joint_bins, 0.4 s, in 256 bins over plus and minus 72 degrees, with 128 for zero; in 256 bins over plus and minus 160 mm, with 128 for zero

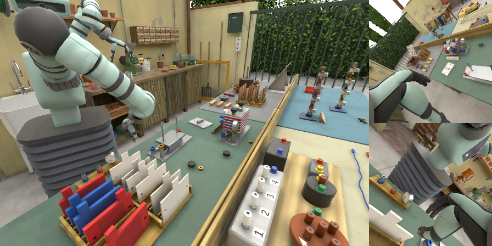R joints 9 118 -46 124 -46 62 38, 207 -370 182, 0 8 -100, -29 95 8, 30, tips 12 18 104, 18 61 105, 3 61 105. L joints 145 38 -85 120 -104 96 -97, 283 -47 452, -1 2 -100, -100 -3 1, 81, tips 13 10 103, 18 -89 104, 3 -90 105. Torso joints 317. Base. Camera 106 -1010 537, 43 79 -44, 87 -49 -3

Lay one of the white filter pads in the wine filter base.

122 117 139 128 85 155 150 94 128 128 128 128 128 128 128 128 128 128 128 128 128 128 128 128 255 128 128 128 128 128 128 128 128 128 128 128 128 128
